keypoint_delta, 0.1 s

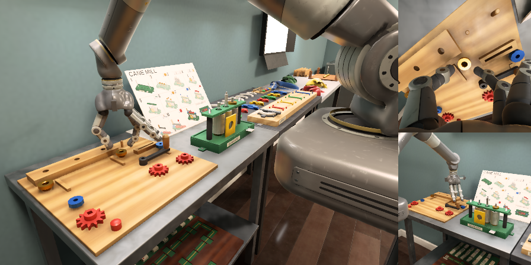R -259 315 711, 0 100 -1, 95 0 30, 43, tips 0 -35 176, 30 122 159, 0 31 178, -30 122 159. Base. Camera 384, 0 37 93, 100 0 0

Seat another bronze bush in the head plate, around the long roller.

R500504501495500499503500501t500500500i500503497m500500500r500503497 B500500500
